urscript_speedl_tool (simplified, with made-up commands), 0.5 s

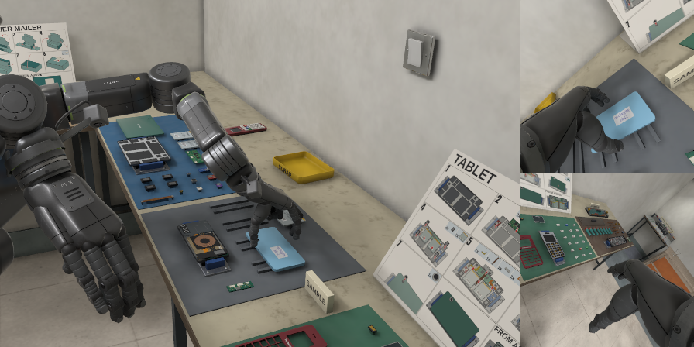R -183 394 536, 0 100 0, 82 1 -58, 96, tips 15 -12 123, 21 106 124, 4 106 125, -13 107 122, -28 104 102. L 44 608 1001, 1 100 0, -91 1 -40, 80, tips 15 1 124, 24 -94 125, 6 -95 125, -10 -40 65, -22 -39 59. Base. Camera 647, 1 42 91, 100 -2 0

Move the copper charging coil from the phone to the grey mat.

right: speedl(in_tool([0.000, 0.000, 0.000, 0.00, 0.00, 0.00]), a=5)
right: rq_move(0)
right: set_thumb([0.000, 0.000, 0.000])
right: set_index([0.000, 0.000, 0.000])
right: set_middle([0.000, 0.000, 0.000])
right: set_ring([0.000, 0.000, 0.000])
right: set_little([0.000, 0.000, 0.000])
left: speedl(in_tool([0.001, -0.001, -0.030, 0.00, 0.00, 0.00]), a=5)
left: rq_move(41)
left: set_thumb([0.000, 0.000, 0.000])
left: set_index([0.000, 0.000, 0.000])
left: set_middle([0.000, 0.000, 0.000])
left: set_ring([0.000, -0.001, 0.002])
left: set_little([0.000, 0.000, 0.000])
set_base([0.000, 0.000, 0.000])
